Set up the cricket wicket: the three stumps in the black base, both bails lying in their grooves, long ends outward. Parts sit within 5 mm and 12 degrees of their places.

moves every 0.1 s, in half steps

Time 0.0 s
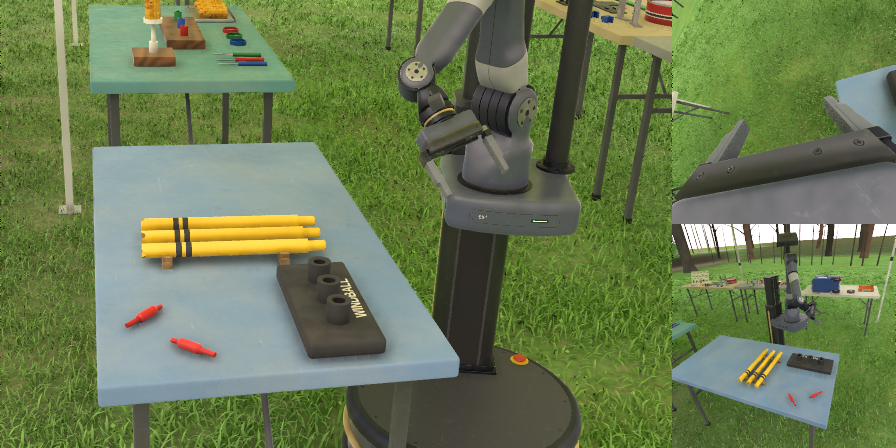C523 R576653660548565441413530462110e587551732

hold
R500496500
R500484500e500484500
R500468500e498468499
R500456500e500458500
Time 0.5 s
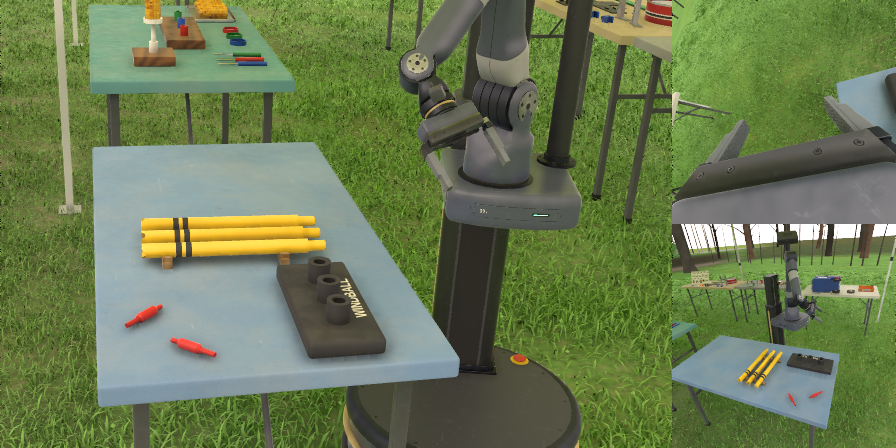C523 R576648660548565441413530462110e587547733

R500450500e505456504
R500450500e505458504
R500456500e502460501
R499460502e500460500
R499460502e498460499
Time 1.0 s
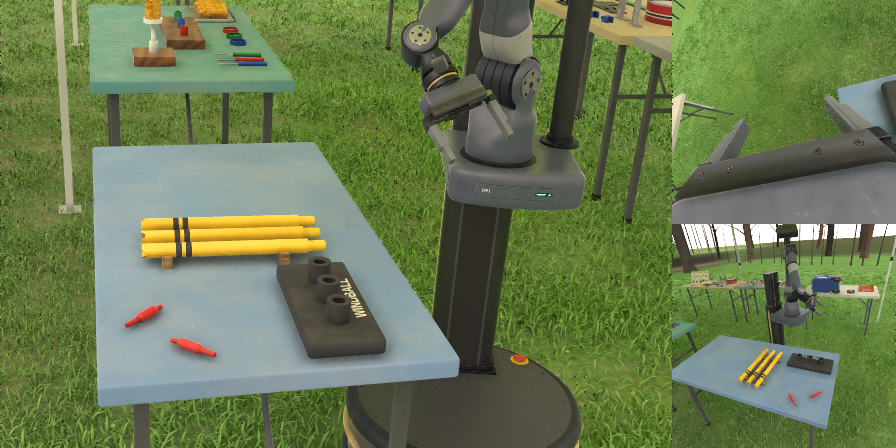C523 R576636660548565441413530462110e588535734

R500462500e498460499
R500462500e500460500
R500460500e500460500
R500464500e497460497
R500476500e490466492
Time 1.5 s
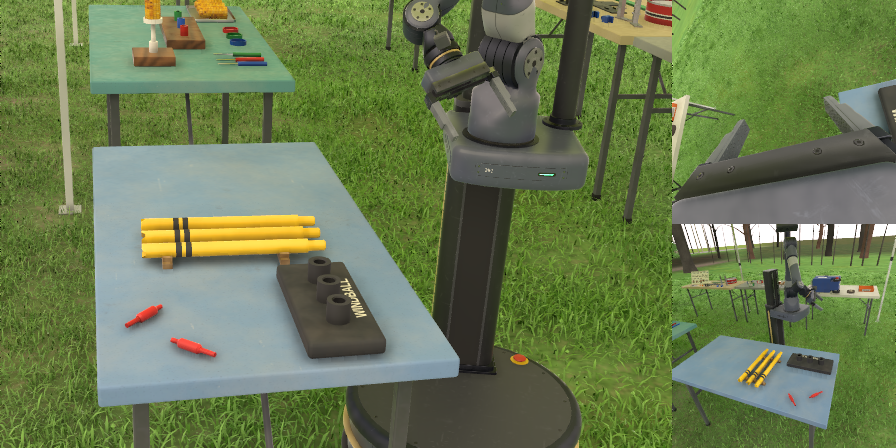C523 R576625660548565441413530462110e588524733

hold
hold
hold
hold
hold
B500500499
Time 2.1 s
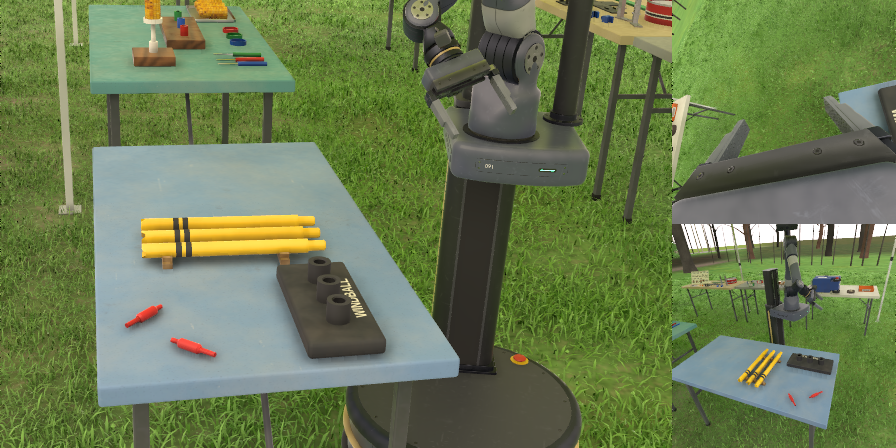C523 R576625660548565441413530462110e587522732

B501498494
B504495485
B507491475
B509488466
B510485458
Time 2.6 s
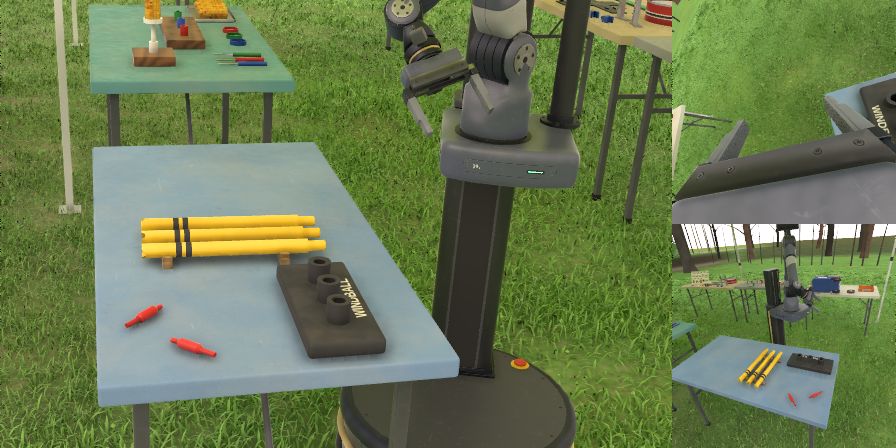C523 R565624659544565437410530468110e581522731

B512482449
B514480442
B516478436
B517476431
B517474425
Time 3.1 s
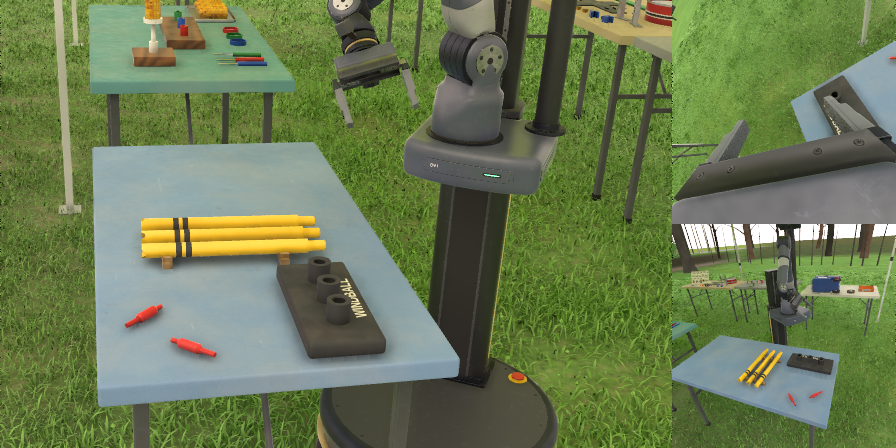C523 R531624664528565429405530490110e563522730

B518472422
B518472423
B519472420
B518473422
B518473424
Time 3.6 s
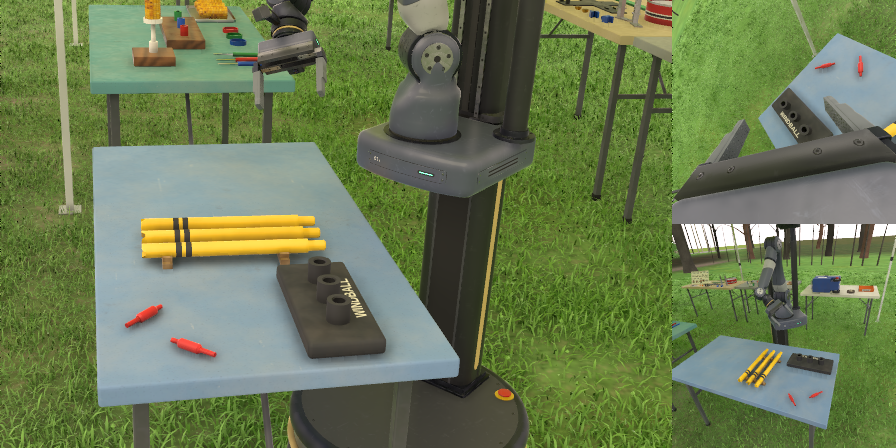C523 R484624683504565424407530521110e539522735

B517474428
B516476432
B514479439
B513481445
B512483452
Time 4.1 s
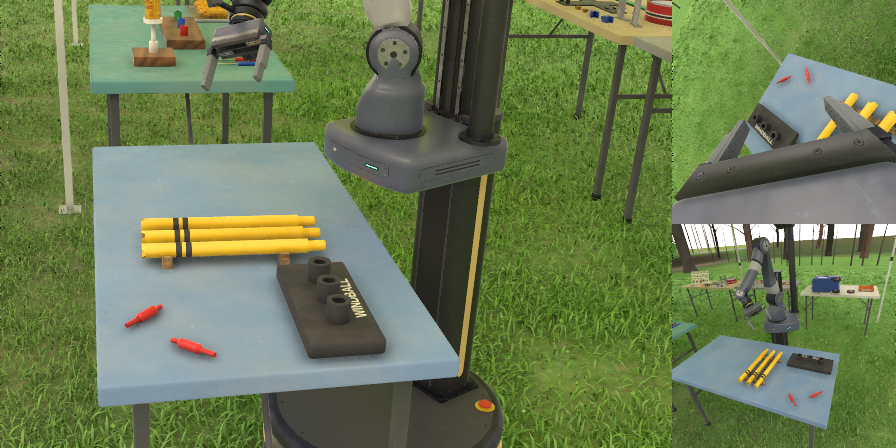C523 R456624707485565425415530543110e521522744

B510486460
B507490470
B505493479
B503496489
hold
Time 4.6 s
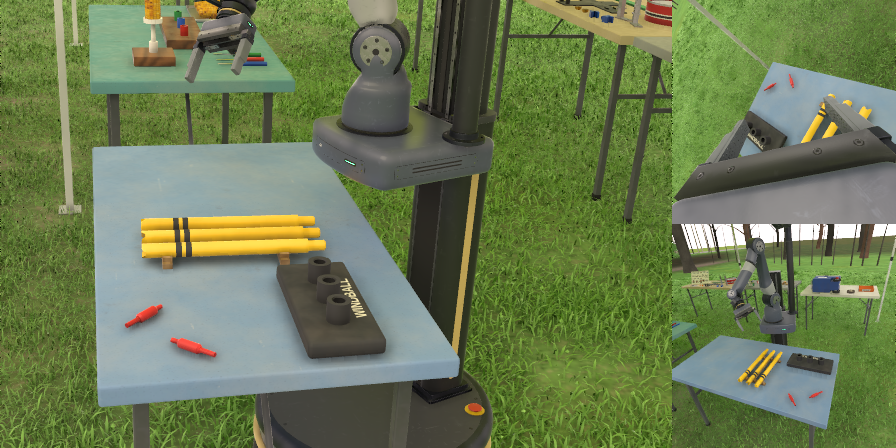C523 R448624717479565427419530550110e514522749

hold
hold
hold
hold
R502526507503506497460
R505554515507512492460
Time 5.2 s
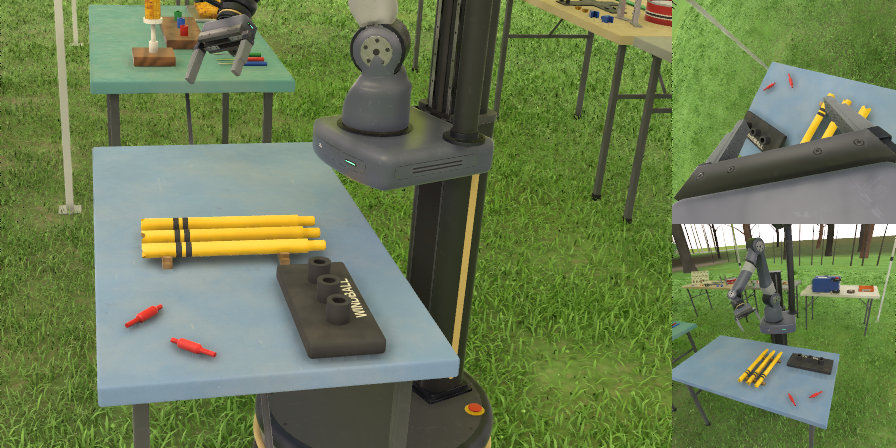C523 R448627717478566428420530552107e513523749

R507578520509516486460
R510594525513520483460
R510600530515524484465
R512598530515524484500
R514598531515524482500
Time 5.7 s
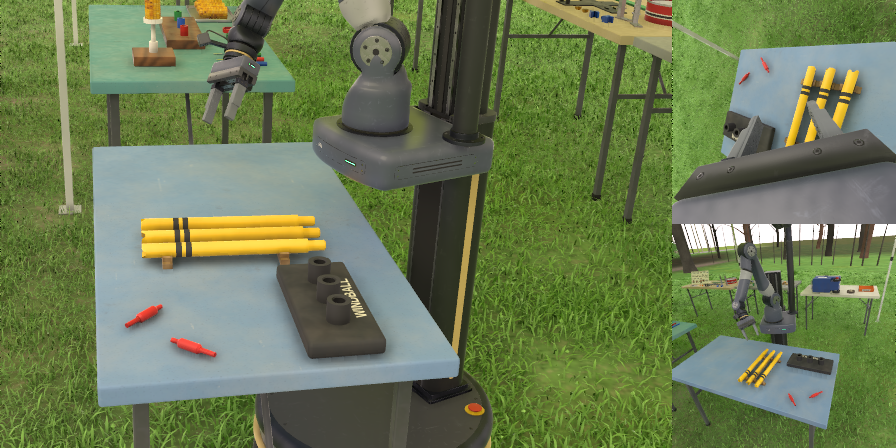C523 R450652724475576440437534569062e495529753

R514600531518524481500
R516598532518522481500
R517596534518522481500
R517594534518524481500
R518590532516524480500
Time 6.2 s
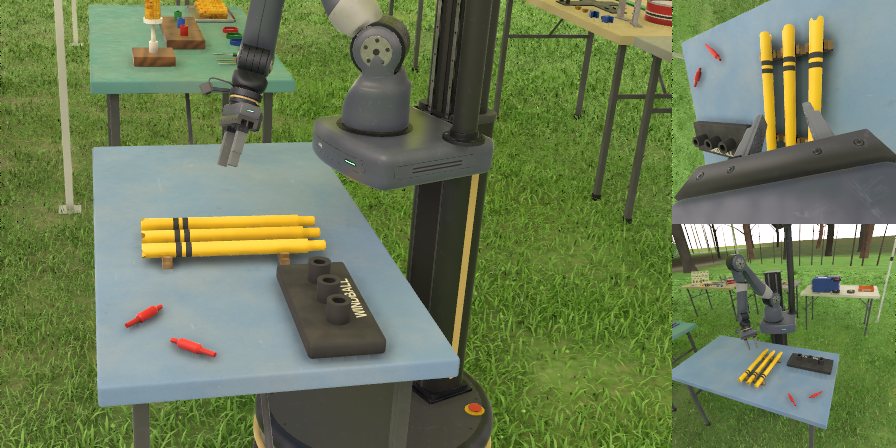C523 R454680733479588458461531586054e473543757

R520586533516522480500
R518580532515520482500
R514562525514516486500
R509542516511512489500
R505520508
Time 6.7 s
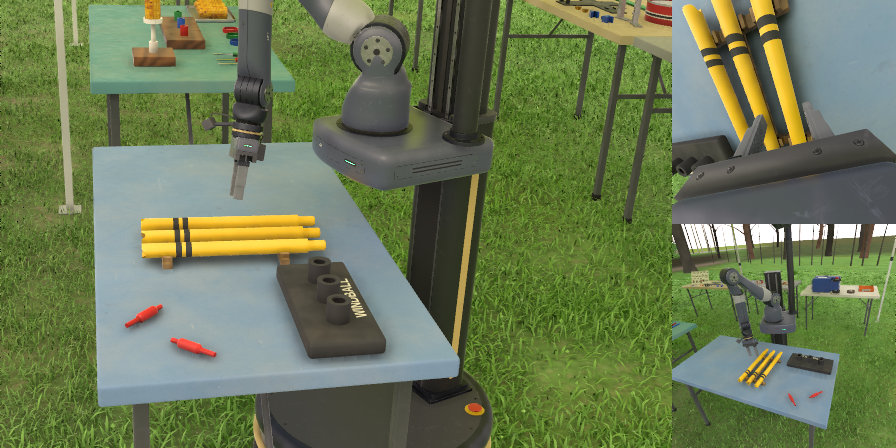C523 R458699741487595473481525595054e459559758

R503506503
hold
hold
R489520494
R482542487499500502500
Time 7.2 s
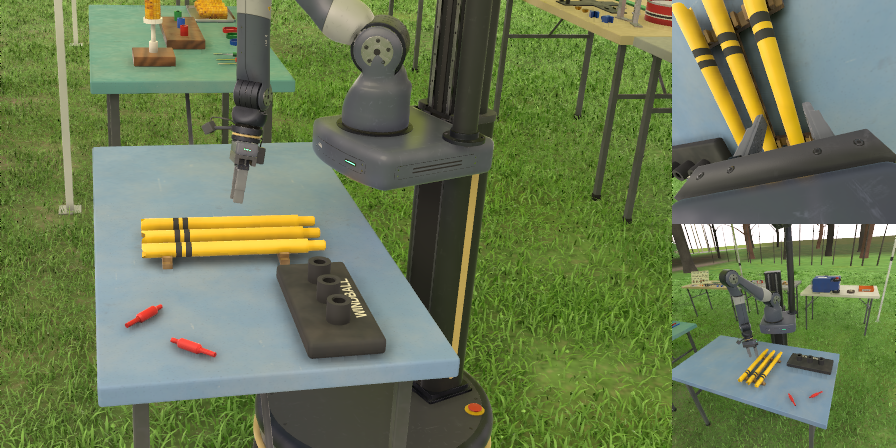C523 R458702741488596473481524595054e458562758

R485552484
R490550486
R493544489
R495534492
R498518495
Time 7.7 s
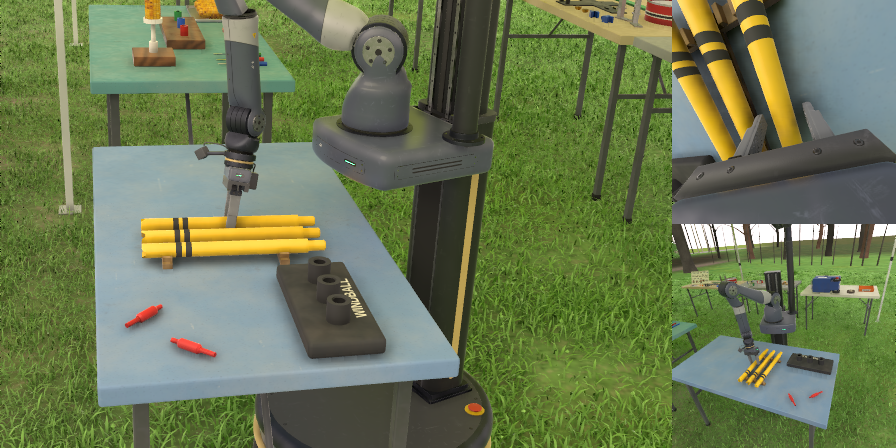C523 R455715737487595473481525595054e450575754

R501504498
hold
hold
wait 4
R500498500500500500460
R500498500500500500460
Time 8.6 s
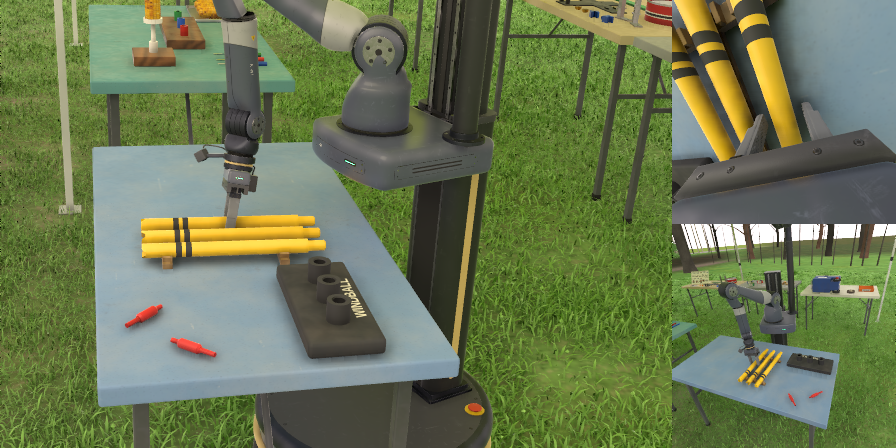C523 R455715737487595473481525595047e449576754

R502500501500500500460
R502500501500500500460
R500498500500500500466
R500498500
R503486499
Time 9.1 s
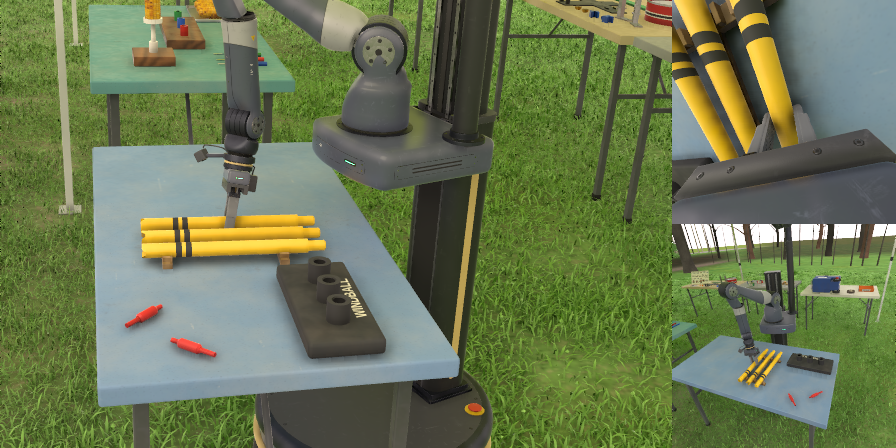C523 R455715737487595473481525595029e449576754

R503462499
R506444485494494504500
R512432462486484508500
R517434444479478509500
R522442438477476510500
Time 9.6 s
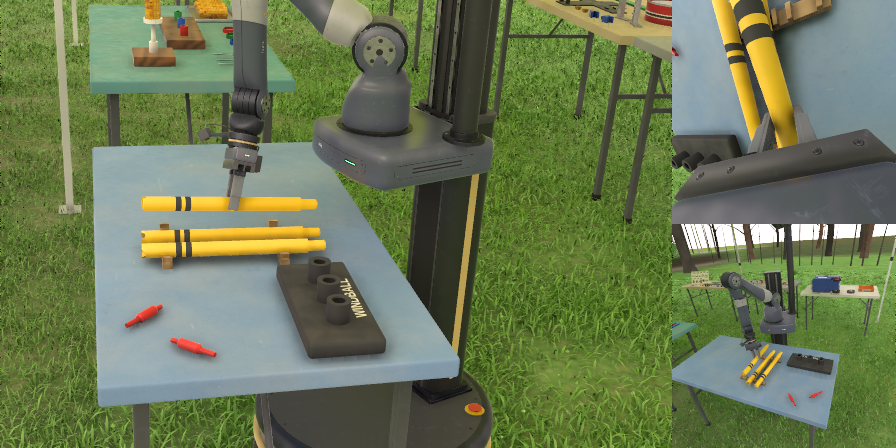C523 R457699728486591461468533589029e456563751

R524450436476476512500
R524454436476476512500
R524454436474476512500
R525452435473476513500
R526452437475476514500
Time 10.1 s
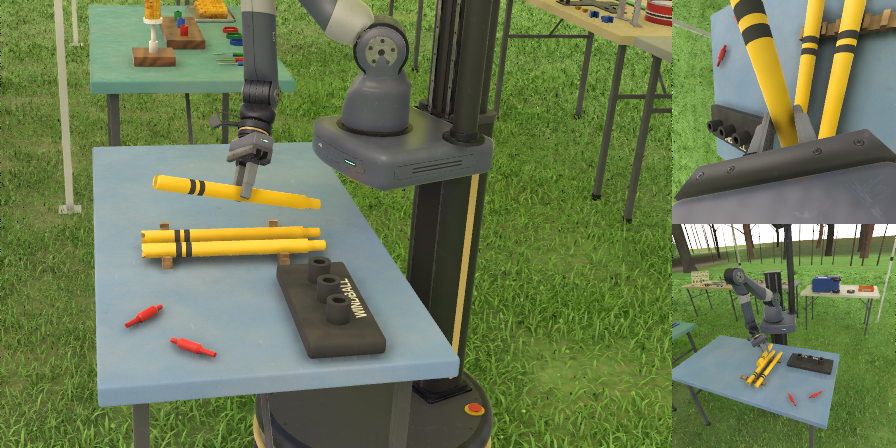C523 R464686709487578438444546569029e460557746

R527454440475476514500
R528454442475478514500
R530454443475478514500
R531456447475478514500
R530460454475478514500
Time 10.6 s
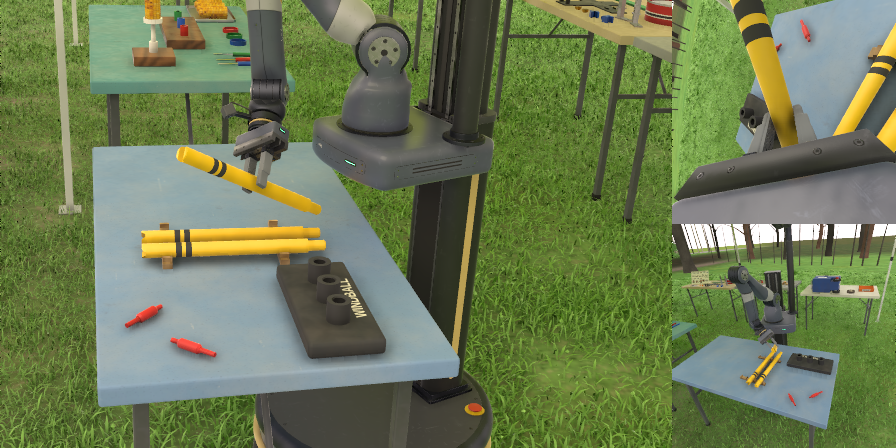C523 R472674694493560421425549544029e461555740

R529460458473478515500
R532460461473478515500
R532462465473480513500
R534464468473480513500
R533464470473480513500
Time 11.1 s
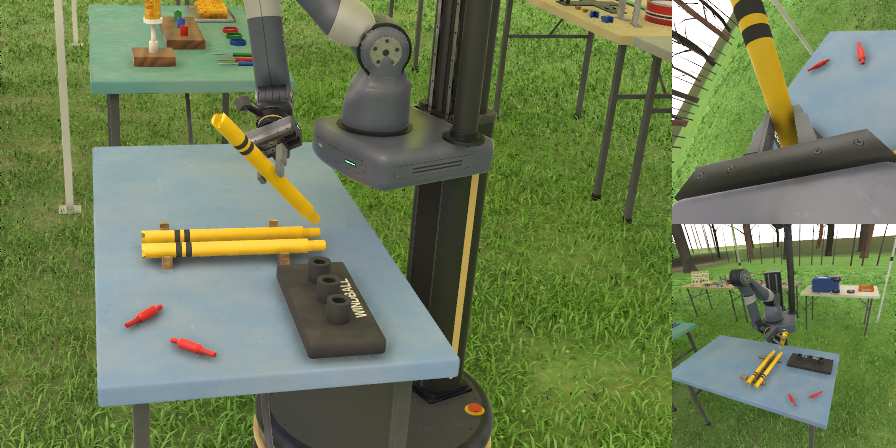C523 R481664683504538408412545515029e459559735

R531464473473480513500
R533466474473480513500
R537466476473480513500
R536466477473482515500
R536468479471482515500
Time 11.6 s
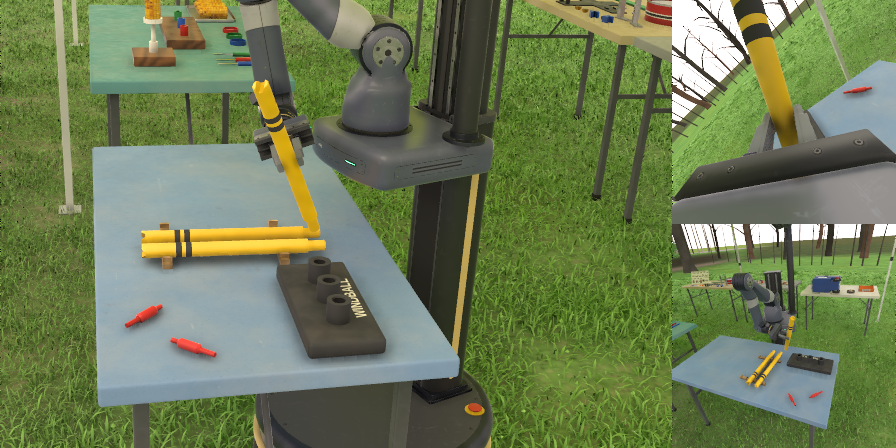C523 R490655677516518403406534490029e457563729

R536472479472480513500
R538474480472480513500
R539476481473482513500
R539480483473482513500
R538484484473482513500
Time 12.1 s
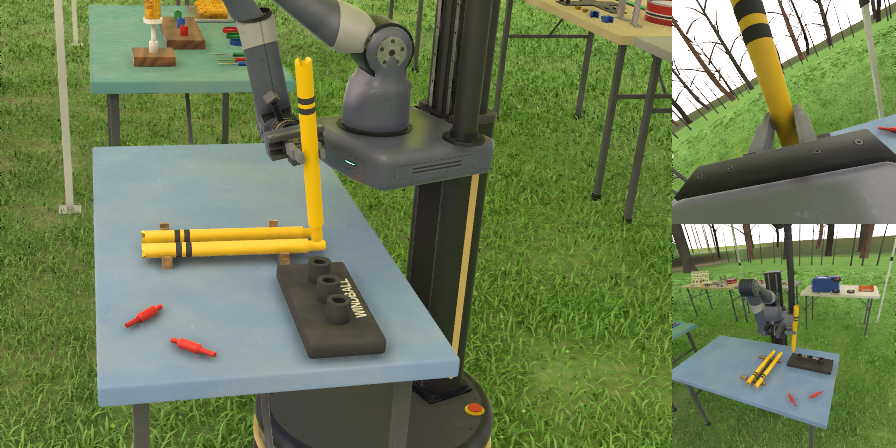C523 R500648671534496406407516466029e456570717

R534488485473484513500
R530492488477486510500
R523498491482488508500
R514500497490492505500
hold
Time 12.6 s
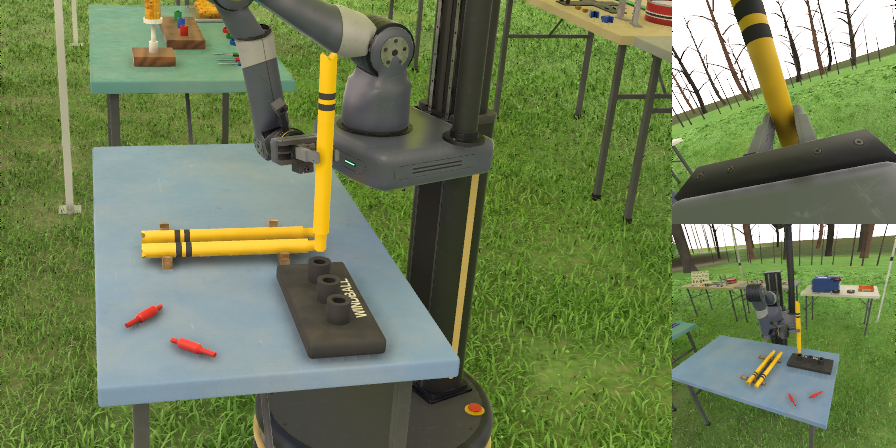C523 R507647668546482413412500453029e457577708

hold
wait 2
R502512501
R503524503499498502500
R503524503
R501520503
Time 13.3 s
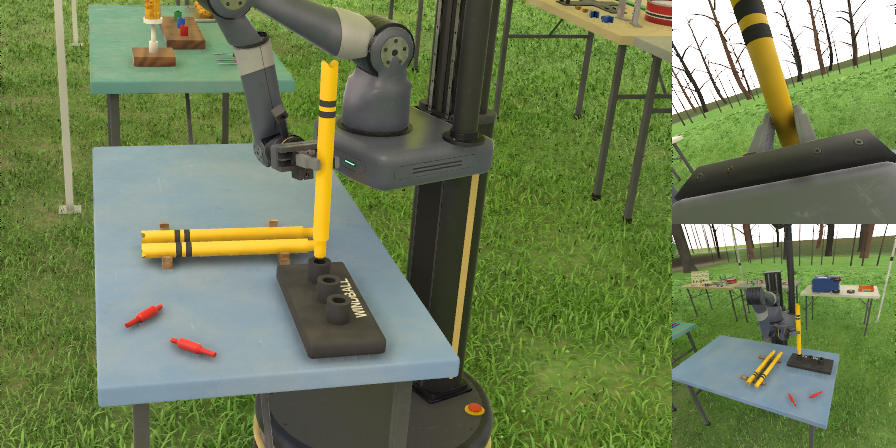C523 R507651668547483413412499453029e456581707

R502518501
R502516501
R502522501
R501528503
R499530502
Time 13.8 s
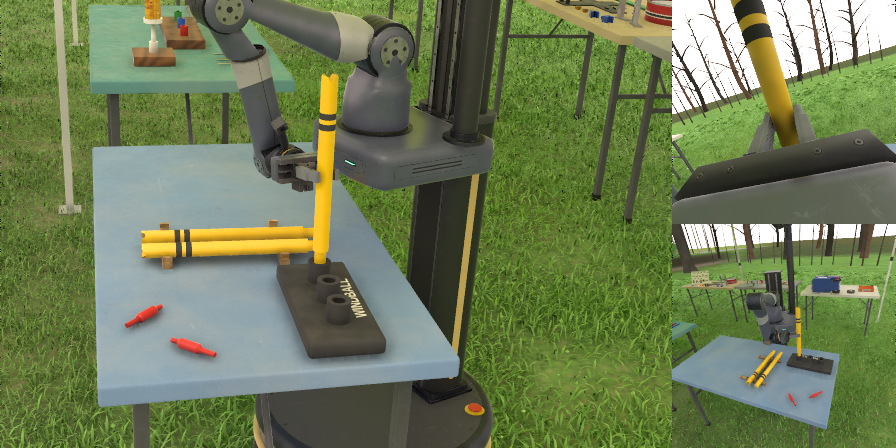C523 R508657668547483413412499453029e454589706

R499530502
R502524501
R502516501
hold
hold
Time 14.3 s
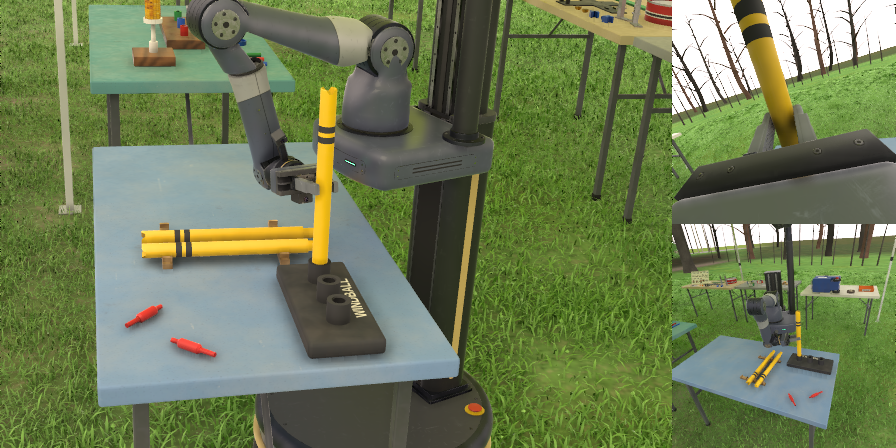C523 R508663668547482413412499453029e453594705

R501504503502498501525
hold
hold
hold
R500498500
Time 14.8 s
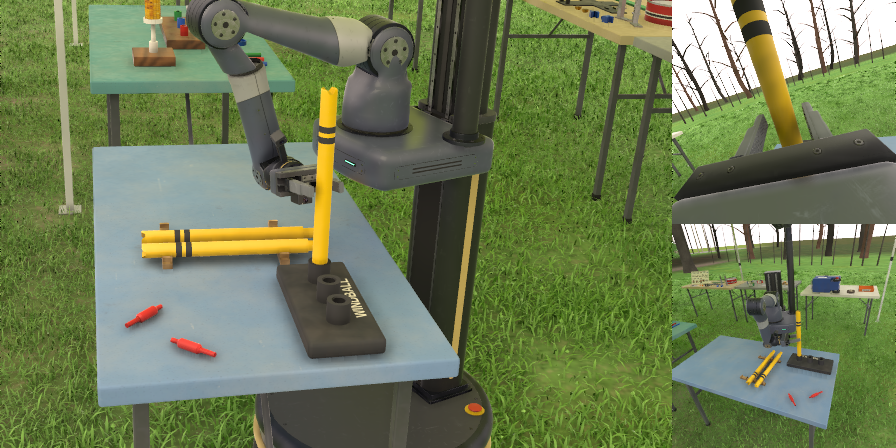C523 R508663668548483414412499452052e453594705

hold
hold
hold
hold
R493502519
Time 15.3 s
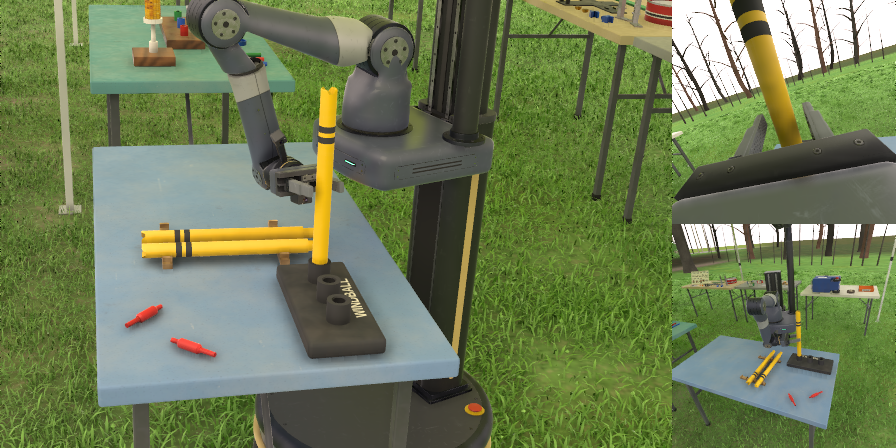C523 R507663668548483414412500452054e453594705

R482506536
R471512553500498504500
R469516559502496511500
R470522551505492521500
R475526538508486529500
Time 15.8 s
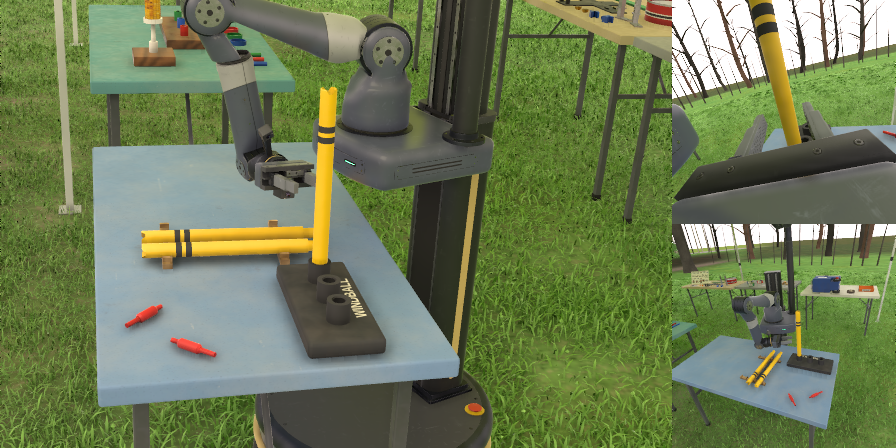C523 R499668682553492415415491448054e446593725

R478528530509484531500
R479528526511484532500
R477528528511484532500
R476528529511484532500
R476528529509484531500
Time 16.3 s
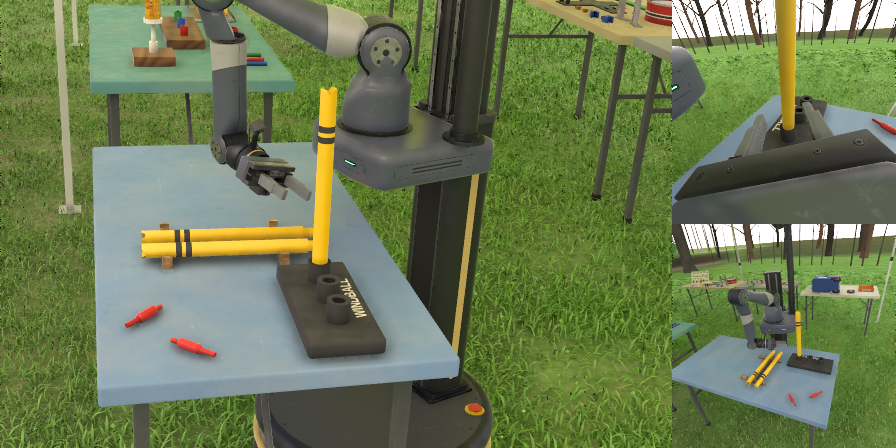C523 R493676690563518425430473434054e447582732

R473528531509484531500
R473528532511484532500
R475526533511484532500
R473526532511484532500
R470526534511484532500
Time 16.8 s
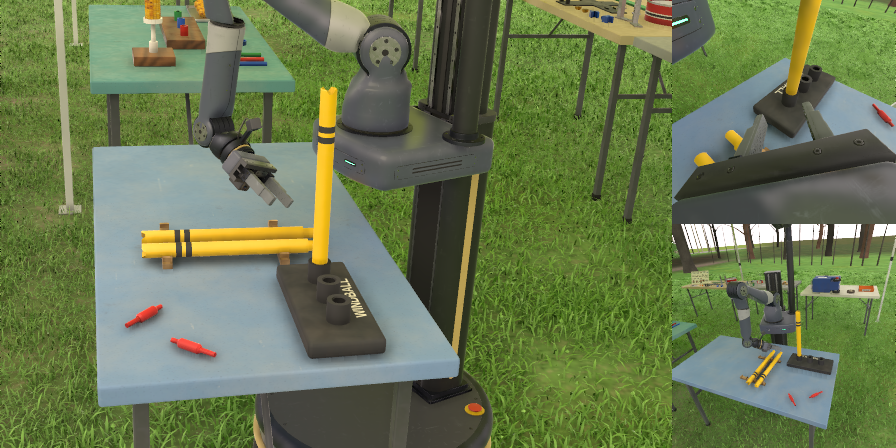C523 R484684699564545438451462422054e450574735

R470526534509484531500
R470526534509484531500
R468526533511484532500
R468526535511484532500
R466524534511484532500
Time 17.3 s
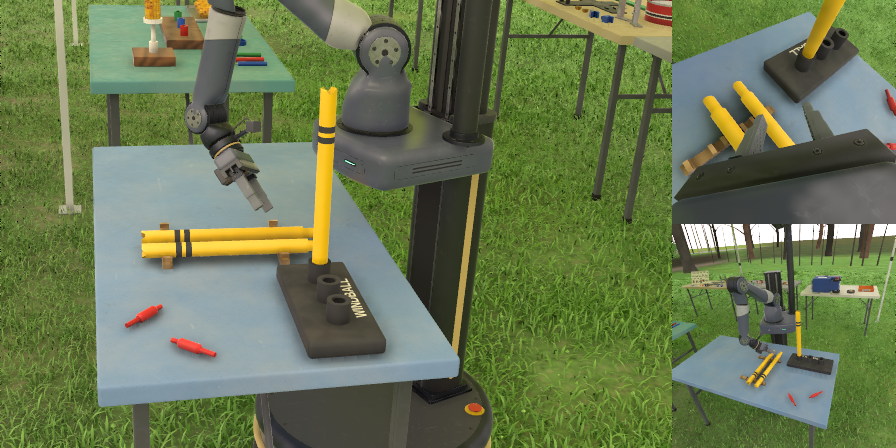C523 R476690707557566451473459413054e453568737

R466524534511484532500
R464524533511482532500
R463522535512482530500
R463522535512484530500
R463520535511484532500
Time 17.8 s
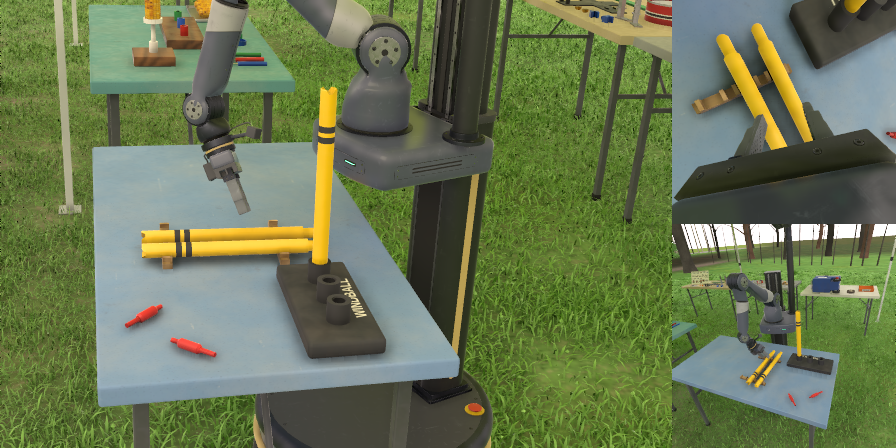C523 R464698717538587469502466406054e456564737

R462518533512484530500
R463516531511486528500
R472512524509488523500
R480508518507492515500
R490504509503496508500
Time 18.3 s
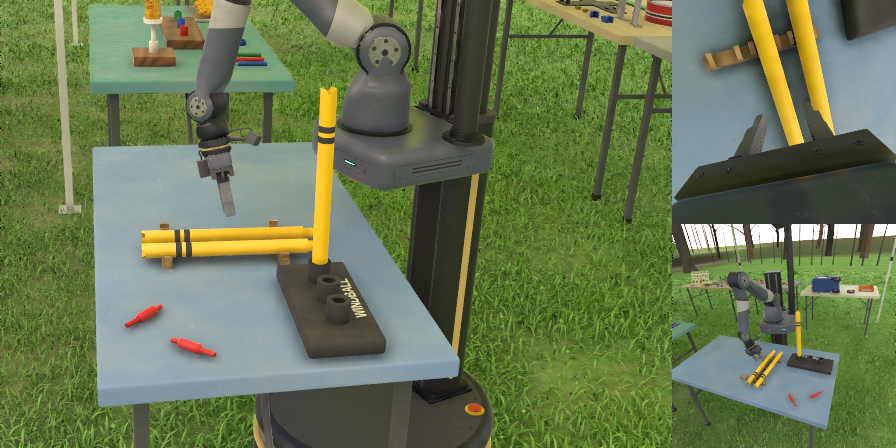C523 R456701724522595480518476405054e457562737

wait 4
R502500501
hold
R502500501
R502500501
hold
hold
R507520494501500503500
R512540490
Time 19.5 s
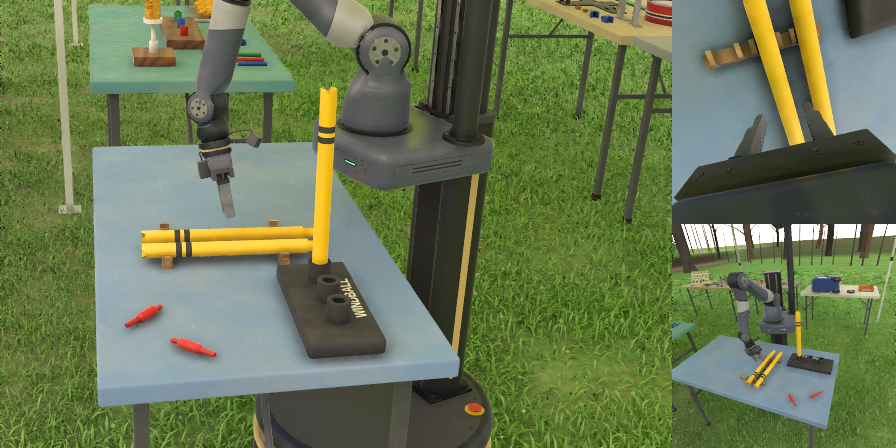C523 R457703724521596480519476405054e456563736

R513548488
R510546491
R509540493
R508530495
R506516496
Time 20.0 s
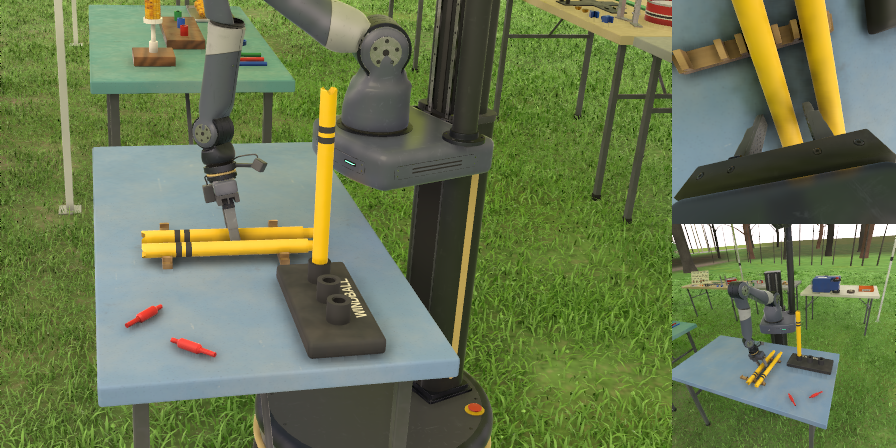C523 R460715721521596480519476405054e450574733

hold
hold
hold
R502500501500500500460
R502500501500500500460
R500498500500500500460
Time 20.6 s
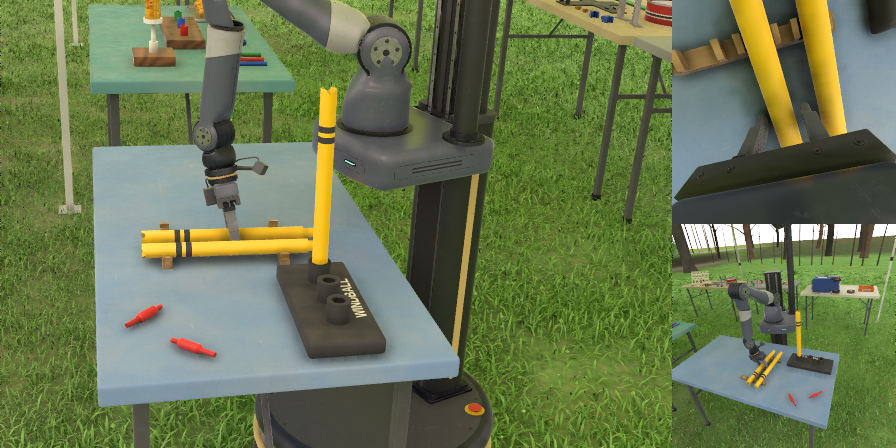C523 R460716721521596480519476405043e450575733

R499498502500500500460
R502500501500500500466
R502500501
R502486501
R500462500
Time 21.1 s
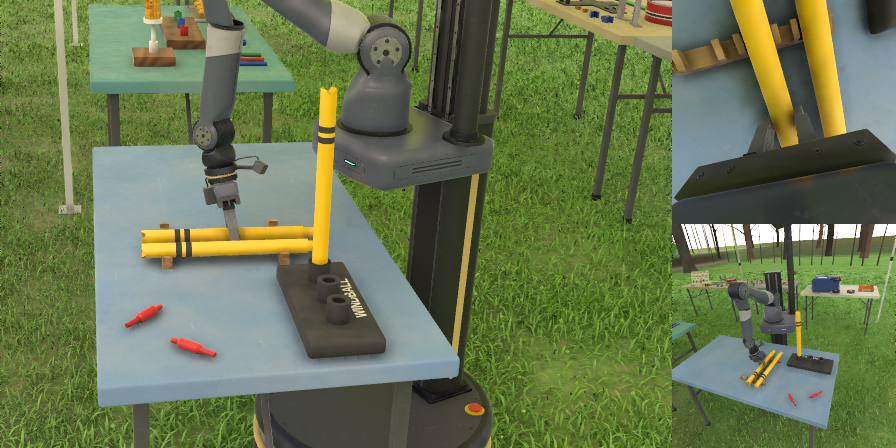C523 R460715721521596480519476405029e451574733

R499438487500502504500
R496420466499504513500
R491416445499508521500
R484428430499512525500
R479440421499514530500
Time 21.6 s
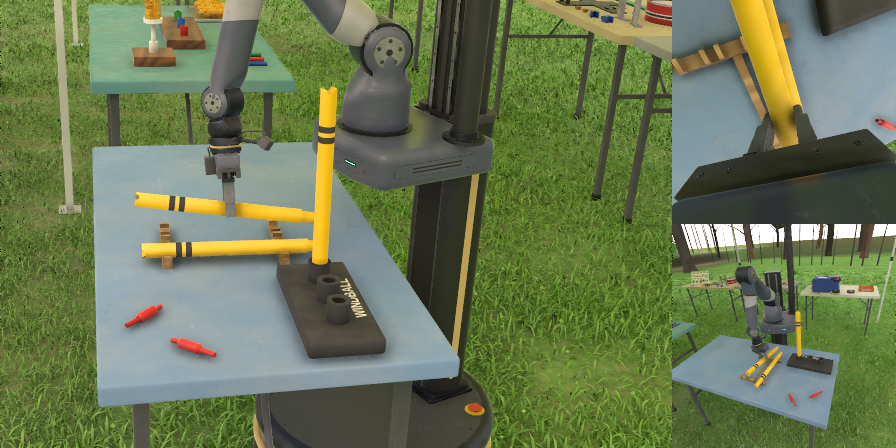C523 R457695709506598479516479404029e465554725

R471448418498516533500
R465454418500516534500
R462462419502516533500
R457464415502516533500
R460464414504514534500
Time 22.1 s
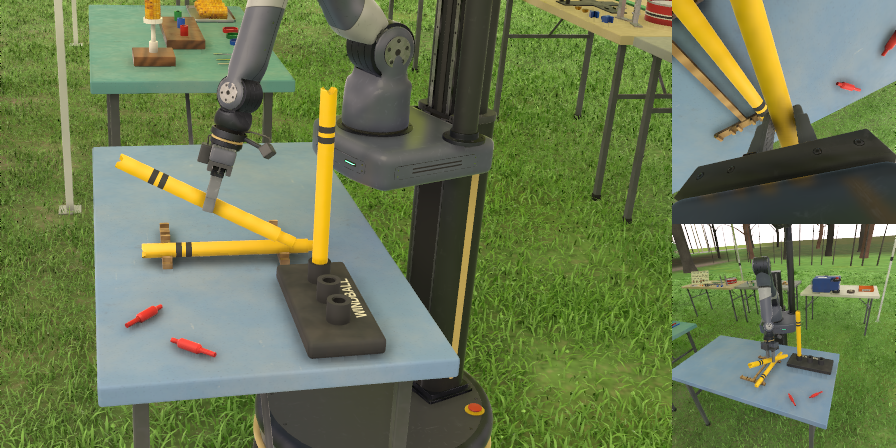C523 R448683686472594482507483402029e481546708

R469462413508514531500
R478460412510518530500
R490456413512518530500
R504452416512516530500
R518450424512516530500
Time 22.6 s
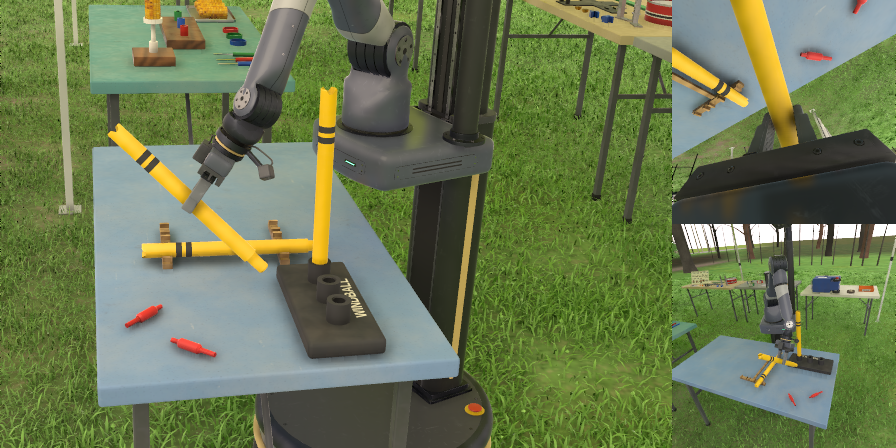C523 R444673664447585496496493400029e497547692

R532446433513516533500
R547444443513516533500
R563444453511516532500
R577446465511514532500
R587452480511510532500
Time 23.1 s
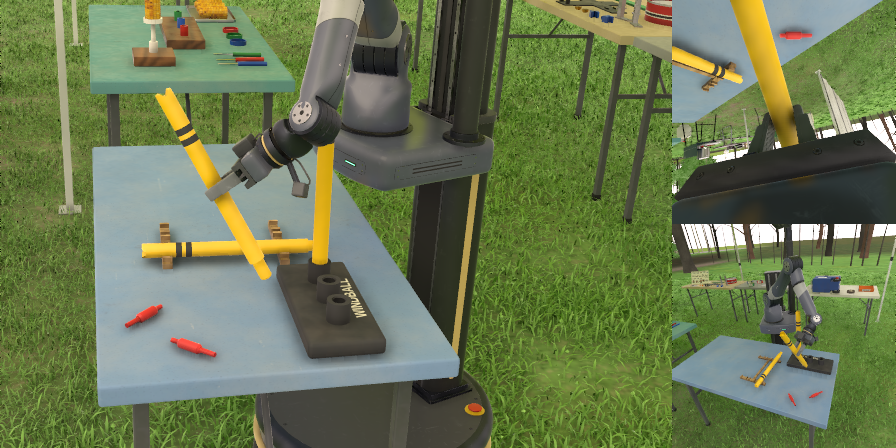C523 R460657646423562516480501402029e516550681

R590460494509508531500
R595466504508506531500
R598472512508504531500
R600478519505504532500
R596486524506502530500
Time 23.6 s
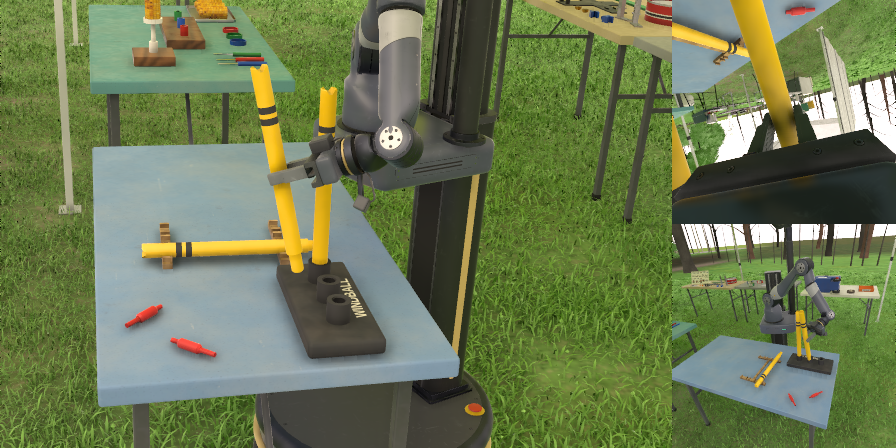C523 R484649646411538524475502403029e537555674

R593494527505502527500
R580500526504502523500
R558504522504502517500
R535504515503502510500
R514502509
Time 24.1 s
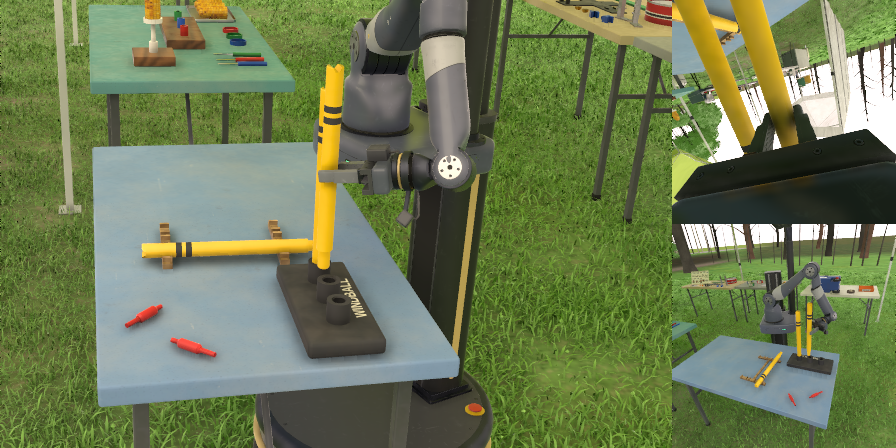C523 R506649652405517526473500404029e553562671

hold
hold
R499500502
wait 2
R497500503
hold
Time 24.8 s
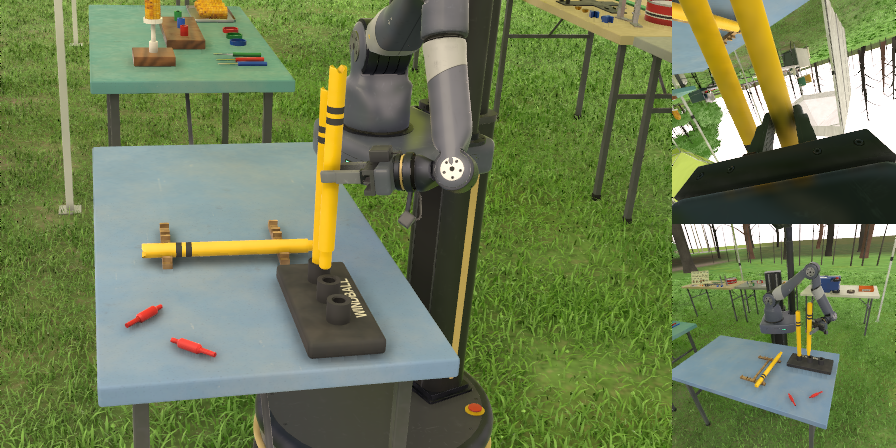C523 R507649653405517527473500404029e553563671

hold
hold
R504508500498502499500
R510520497496506499500
R510522497498506499500
R507518498
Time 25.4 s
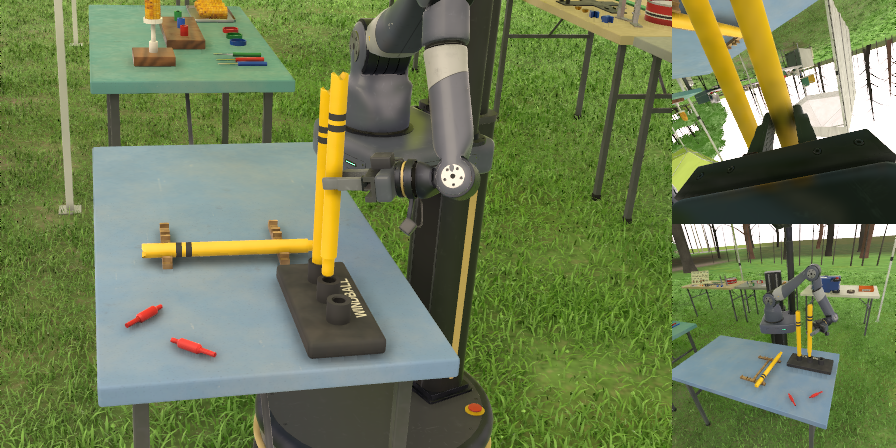C523 R508653652406518529470499405029e554566669

R502516501
R499516502498500499500
R499522502
R499528502
R499530502
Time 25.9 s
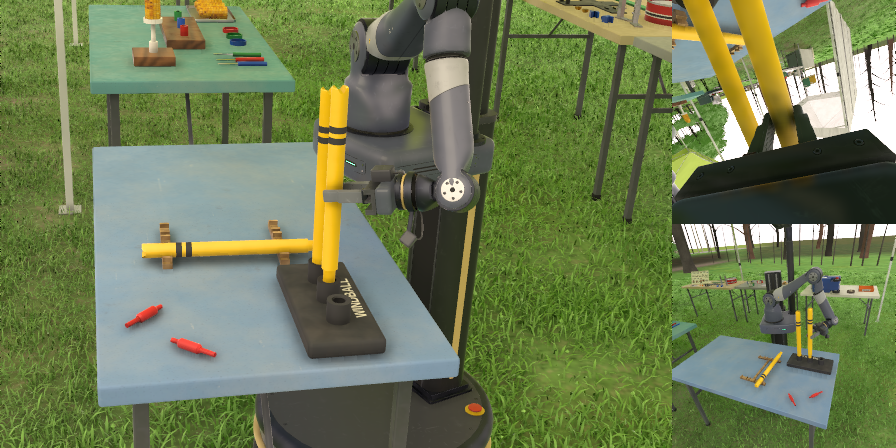C523 R508659652406518530470498405029e555571667

R499530502
R499524502
R499516502
hold
R499504502
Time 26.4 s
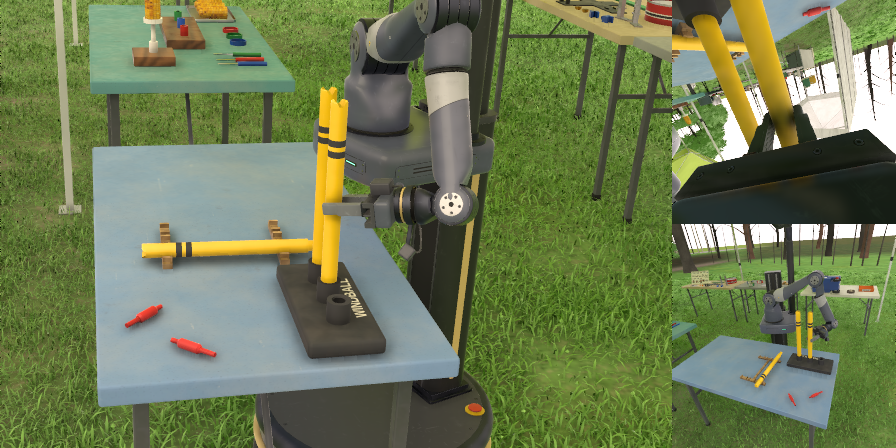C523 R509664652406518530470499405029e555575665

hold
hold
R499504502500500500525
hold
hold
hold
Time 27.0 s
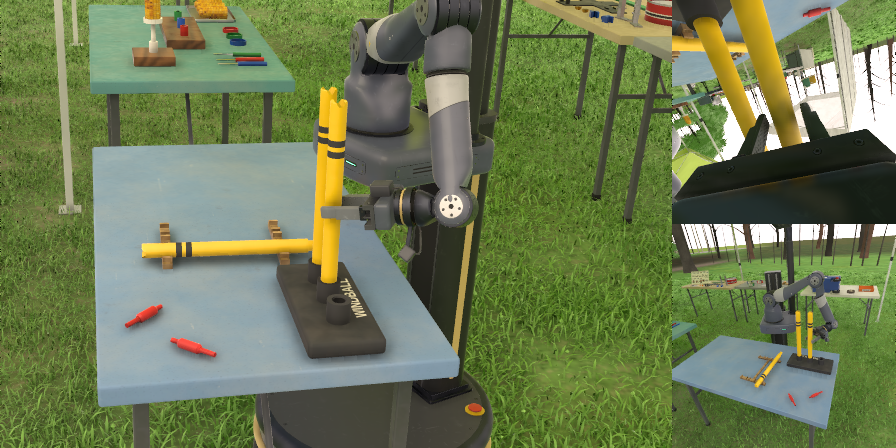C523 R509665652406518530470499405048e555576664

hold
hold
hold
hold
hold
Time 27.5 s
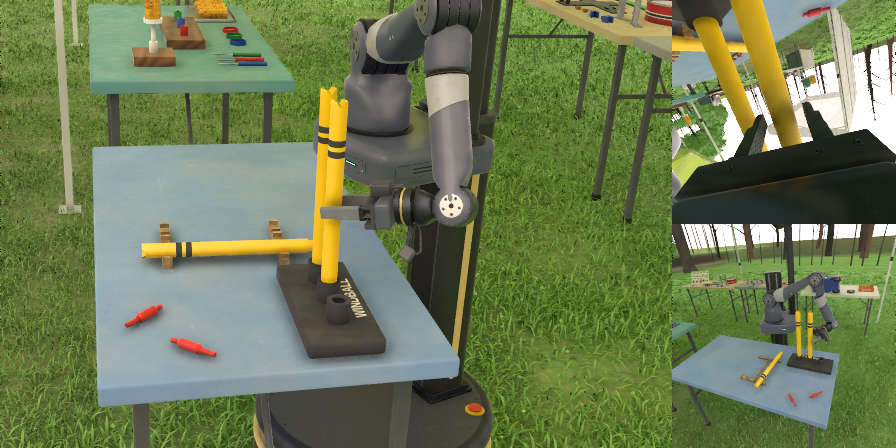C523 R509665652406518530470499405054e555576665

hold
R497498501
hold
hold
hold
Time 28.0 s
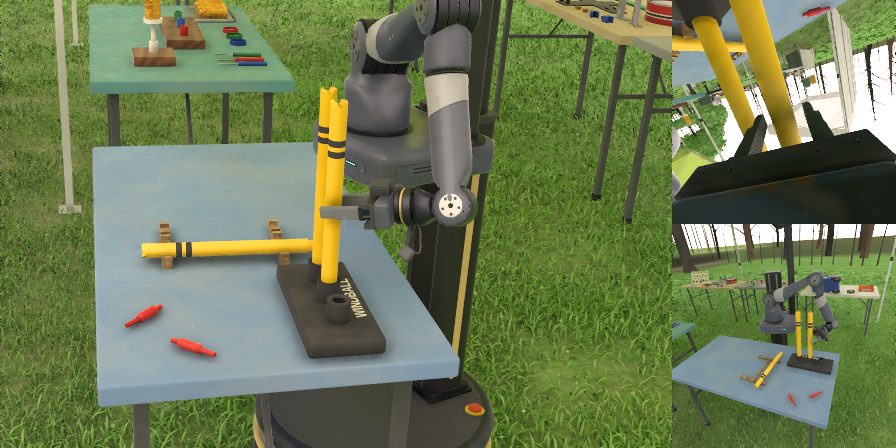C523 R508665652406518530470499405054e555576665

hold
R519496496
R539492487
R556488472498500495500
R552486458497500490500
R515486437495498479500
